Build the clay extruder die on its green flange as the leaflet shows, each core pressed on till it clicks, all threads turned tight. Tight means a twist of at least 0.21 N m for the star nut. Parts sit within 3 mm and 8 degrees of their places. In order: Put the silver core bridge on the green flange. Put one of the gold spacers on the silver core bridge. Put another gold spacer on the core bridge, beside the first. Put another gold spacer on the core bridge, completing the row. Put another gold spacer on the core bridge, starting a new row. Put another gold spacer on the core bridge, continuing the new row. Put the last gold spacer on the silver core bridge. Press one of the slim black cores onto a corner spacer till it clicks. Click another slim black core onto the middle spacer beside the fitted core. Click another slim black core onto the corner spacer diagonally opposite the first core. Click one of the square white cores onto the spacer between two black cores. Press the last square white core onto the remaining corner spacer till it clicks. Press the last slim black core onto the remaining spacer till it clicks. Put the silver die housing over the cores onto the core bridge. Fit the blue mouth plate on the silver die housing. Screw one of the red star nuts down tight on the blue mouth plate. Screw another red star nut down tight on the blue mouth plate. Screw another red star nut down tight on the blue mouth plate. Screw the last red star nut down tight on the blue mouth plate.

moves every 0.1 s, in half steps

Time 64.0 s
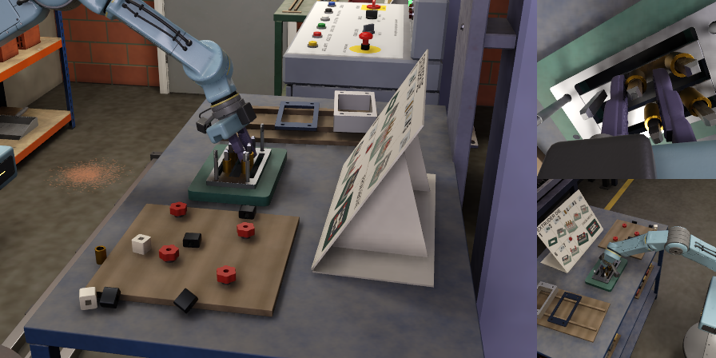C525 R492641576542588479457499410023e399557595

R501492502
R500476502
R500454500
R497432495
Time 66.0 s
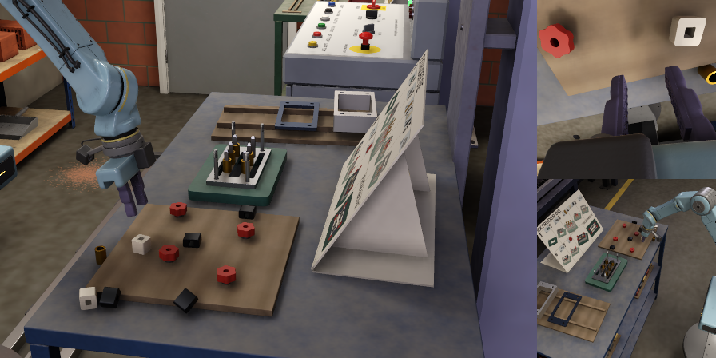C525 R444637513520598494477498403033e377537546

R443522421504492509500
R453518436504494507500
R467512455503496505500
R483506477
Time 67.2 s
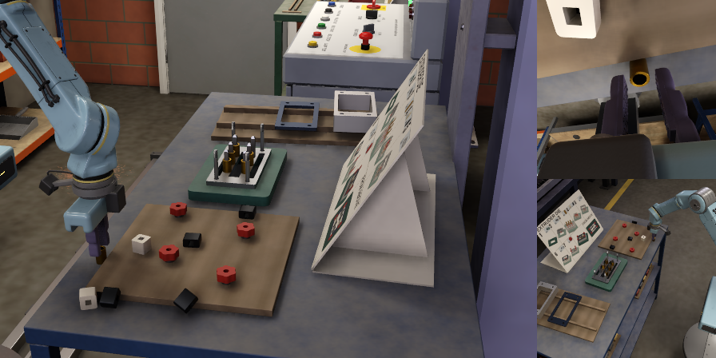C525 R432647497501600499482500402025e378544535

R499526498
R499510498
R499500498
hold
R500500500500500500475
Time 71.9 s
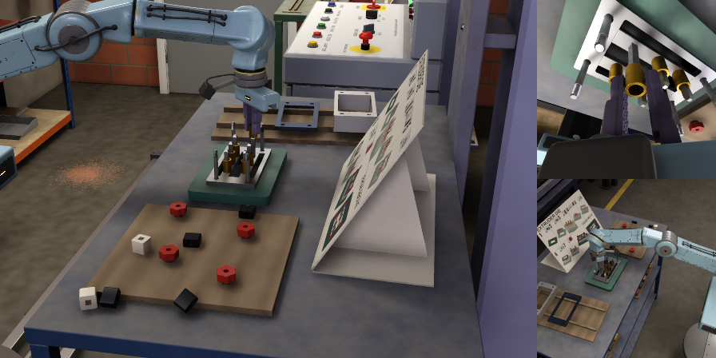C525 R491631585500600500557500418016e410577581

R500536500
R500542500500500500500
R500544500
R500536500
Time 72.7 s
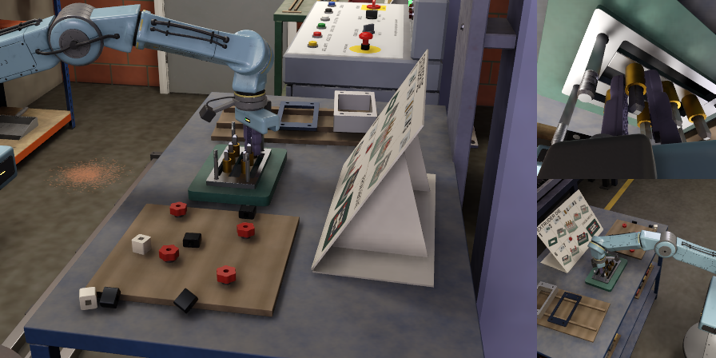C525 R491642585500600500557500418016e410578580

R500500500500500500510
R500500502500500500507
R500498502
R500492502
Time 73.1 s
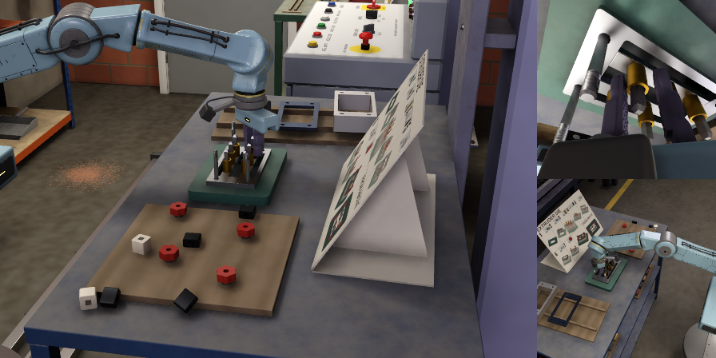C525 R491641586500600500557500418023e410578581

R500476500
R498456500
R497436495498498500500
R493424484496494501500
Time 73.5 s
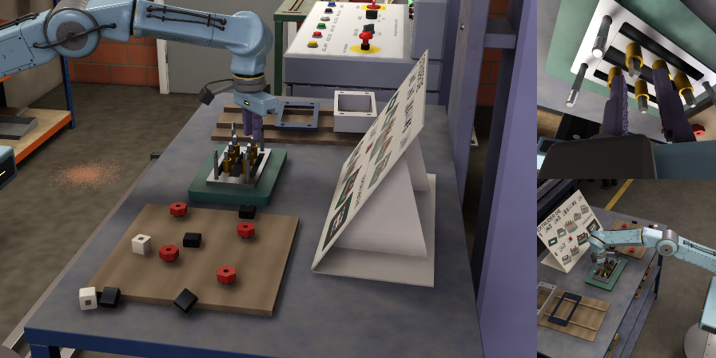C525 R491630585501600499558499419023e409575581

R486438456487486503500
R475464424479478503500
R469494406474472506500
R466514402471470508500
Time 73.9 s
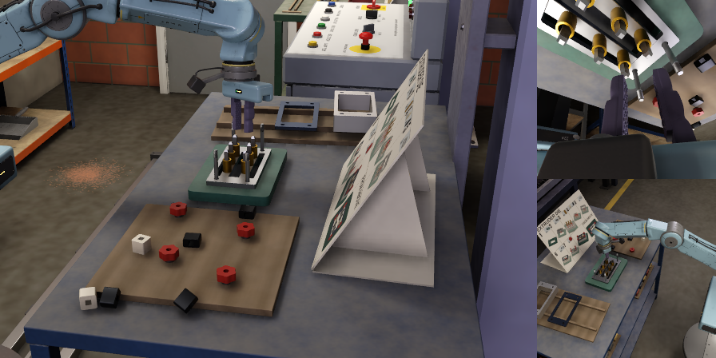C525 R485625569498598483571489431023e405565578

R468524398471470510500
R467524398471470510500
R466526400471472512500
R466524402472472514520
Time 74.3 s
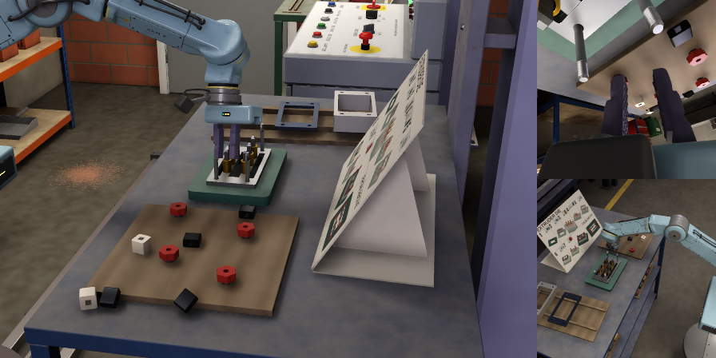C525 R477630547496592462586483452023e401559573

R466524400472472516500
R467524398472474516500
R468524400471474518500
R467524404473476520500
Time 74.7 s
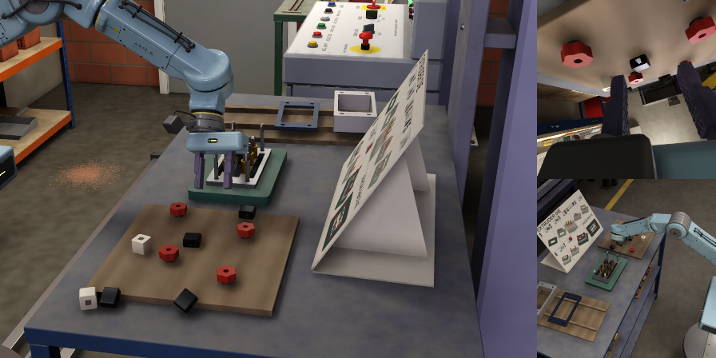C525 R470635525494582442596488473043e400557569

R468524402473476520500
R471522407475478521500
R474516426479482518500
R481512448485488513500
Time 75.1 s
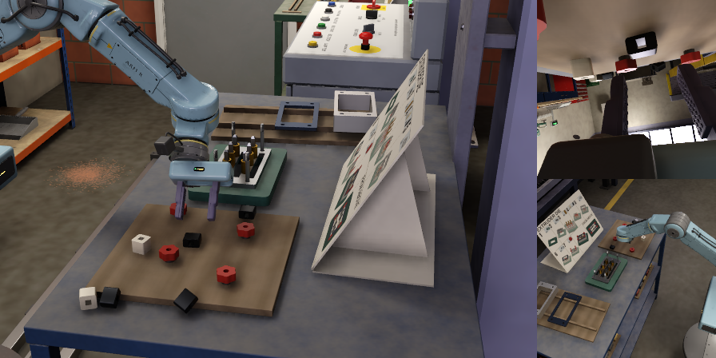C525 R463639507493570429599499489043e401560566

R490506473
hold
hold
hold
hold
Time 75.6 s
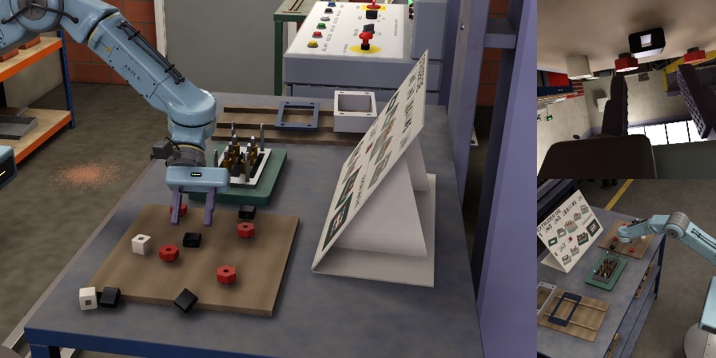C525 R463640505493568427600500490043e402560566

R506514501
R512526503500498500492
R510534502
R502530500
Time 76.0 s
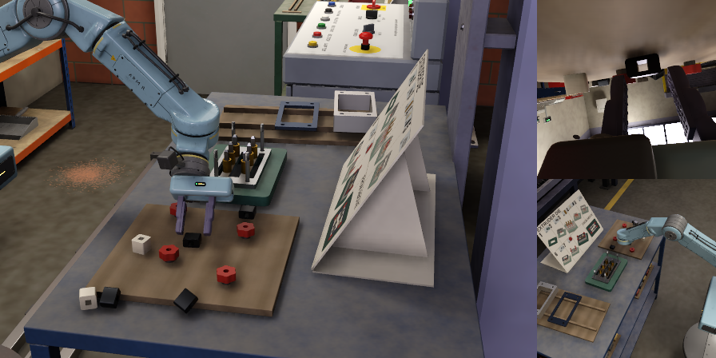C525 R464646505493568427600500491035e404564566

R502520500
R504506501500500500465
hold
R502500499
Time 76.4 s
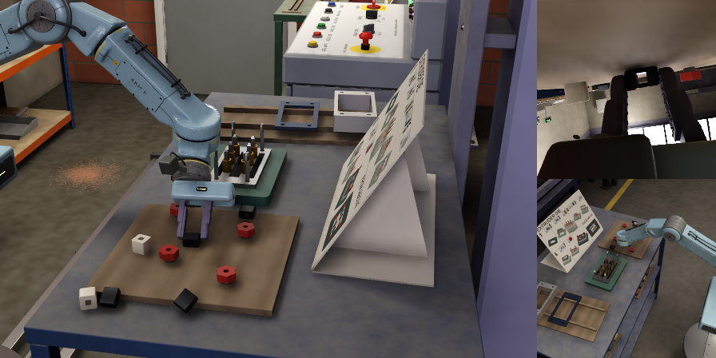C525 R465647505493568427600500491028e404566566

hold
R500500500
hold
hold
hold
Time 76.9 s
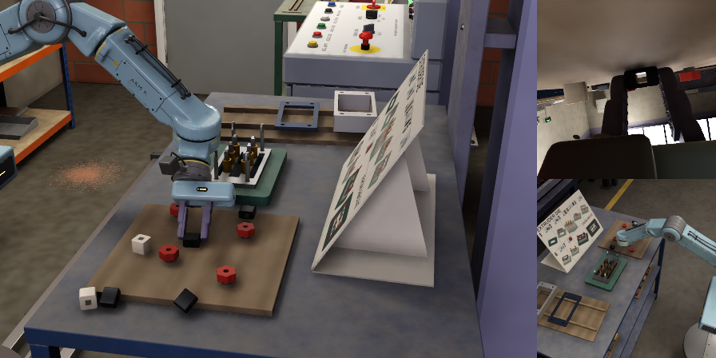C525 R465647505493568427600500491027e405566565

R500494500
R500476502
R502456511506500499500
R507450539528502494500
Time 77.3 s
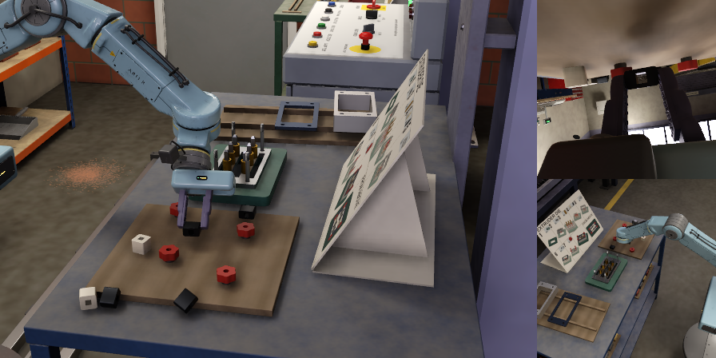C525 R465641507494571430600500491027e403563565

R513452569551502491500
R513458585564502490500
R515466592568502491500
R517470592568502491500
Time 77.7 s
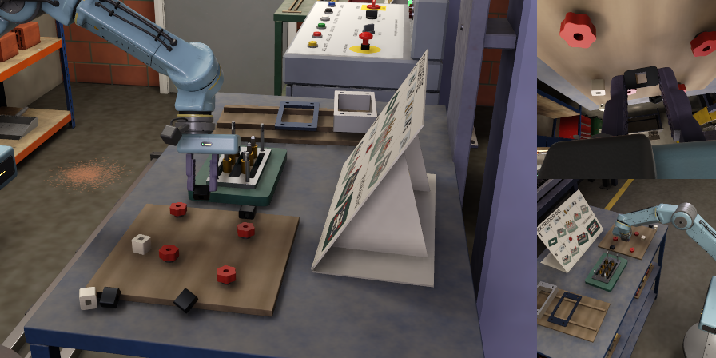C525 R469633525499595470599497489027e395553557

R517472594568502491500
R515470594568504491500
R515468592570504492500
R517468592570502492500e490518444
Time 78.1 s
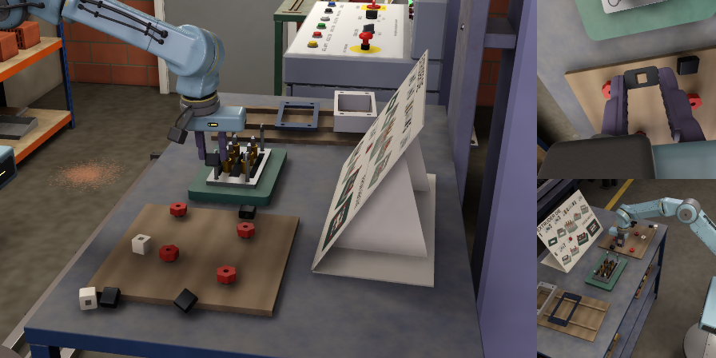C525 R472626545506598519599497485027e392552547

R517470592567502493500e494526445
R515478592567502493500e499532451
R513490583565504495500
R511512560548502497500
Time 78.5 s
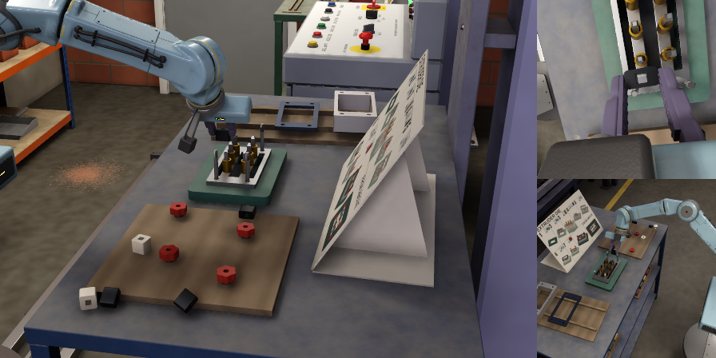C525 R476622564511579561598499482027e391559537

R506528534527502498500
R503524515513502499500
hold
R500502500
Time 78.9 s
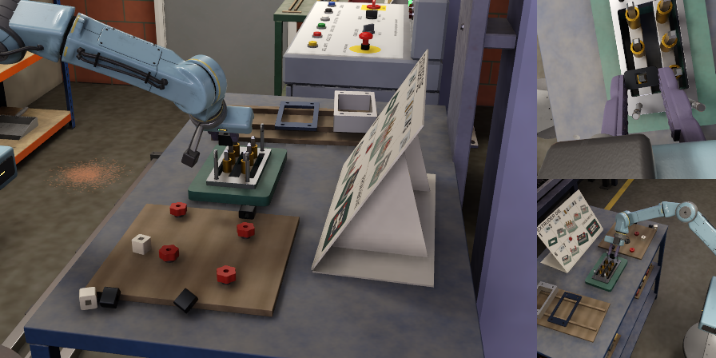C525 R476626567513573567598500482027e392563533

hold
hold
hold
R500512502
R501524502502500500500
